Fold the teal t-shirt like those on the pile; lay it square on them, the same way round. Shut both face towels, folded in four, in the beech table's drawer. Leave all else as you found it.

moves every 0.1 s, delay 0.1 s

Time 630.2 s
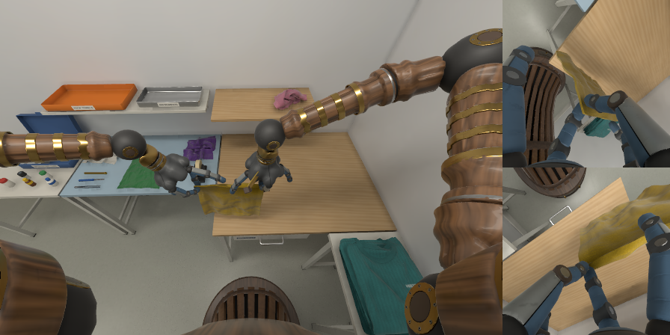C552 R511652348497600508476491597000t500493681i615500677m500506682r384500677e607538342 L448652346542590510498491600000t500509677i616500677m500490677r384500677e338549286 E500552

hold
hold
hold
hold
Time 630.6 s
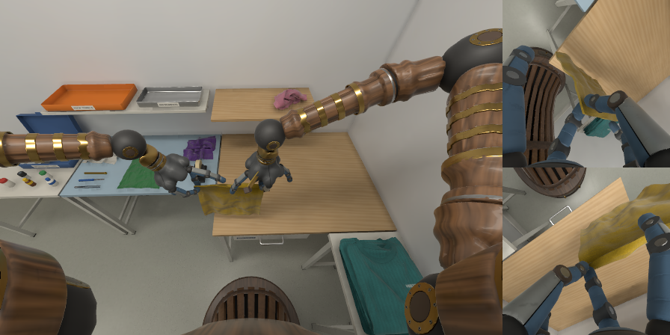C552 R511652348497600508476491597000t500493681i615500677m500506682r384500677e607538342 L448652346542590510498491600000t500509677i616500677m500490677r384500677e338549286 E500552

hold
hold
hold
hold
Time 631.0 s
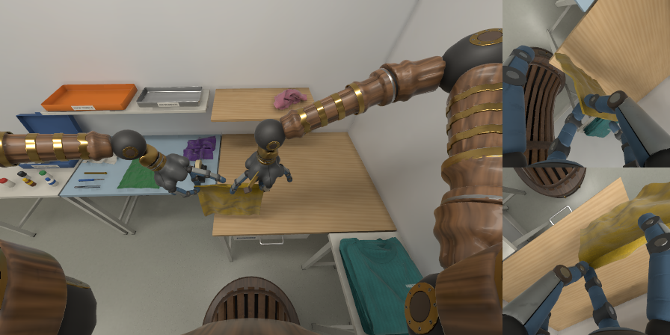C552 R511652348497600508476491597000t500493681i615500677m500506682r384500677e607538342 L448652346542590510498491600000t500509677i616500677m500490677r384500677e338549286 E500552

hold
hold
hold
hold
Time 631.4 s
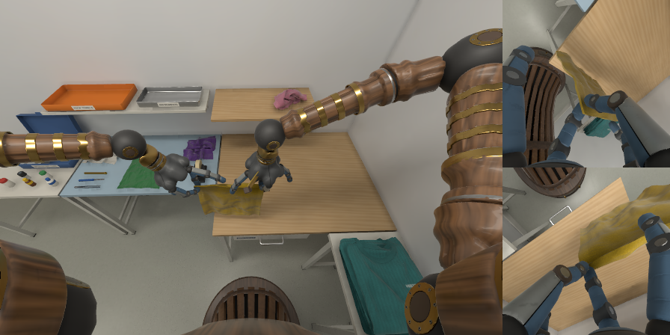C552 R511652348497600508476491597000t500493681i615500677m500506682r384500677e607538342 L448652346542590510498491600000t500509677i616500677m500490677r384500677e338549286 E500552

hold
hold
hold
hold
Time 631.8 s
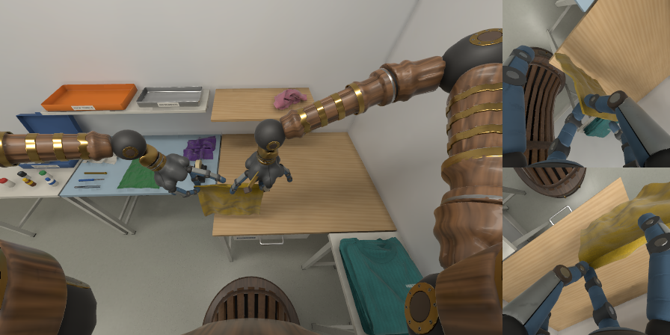C552 R511652348497600508476491597000t500493681i615500677m500506682r384500677e607538342 L448652346542590510498491600000t500509677i616500677m500490677r384500677e338549286 E500552

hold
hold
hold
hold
